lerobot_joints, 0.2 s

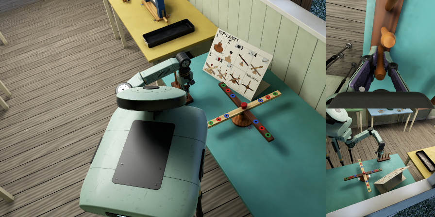R joints -57 102 78 111 75 96 77, 674 2 90, 0 0 -100, 73 -68 0, 12. Torso joints 589. Base. Camera -476 -281 1317, 61 24 -75, 22 -97 -14
{"j1.pos": -57.5, "j2.pos": 101.5, "j3.pos": 78.4, "j4.pos": 111.1, "j5.pos": 75.1, "j6.pos": 96.3, "j7.pos": 77.3, "grip.pos": 10, "t1.pos": 588.8, "forward.pos": 0.0, "left.pos": 0.0, "turn_left.pos": 0.0}

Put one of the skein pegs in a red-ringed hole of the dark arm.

{"j1.pos": -57.4, "j2.pos": 103.0, "j3.pos": 76.5, "j4.pos": 110.1, "j5.pos": 73.2, "j6.pos": 97.7, "j7.pos": 77.6, "grip.pos": 0, "t1.pos": 588.9, "forward.pos": 0.1, "left.pos": 0.1, "turn_left.pos": 0.0}
